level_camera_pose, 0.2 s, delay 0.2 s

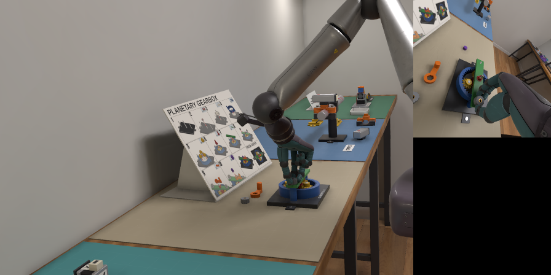R 196 393 1318, 0 100 0, 66 0 75, 17, tips 13 30 124, 24 62 125, 6 62 125, -10 43 56, -22 42 51. Camera 467, -2 20 98, 100 8 0
R549598579500600500566500575017t500500500i500500500m500500500r500500500l500500500

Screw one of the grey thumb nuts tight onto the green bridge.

R549598579500600500566500575024t500496500i500504500m500504500
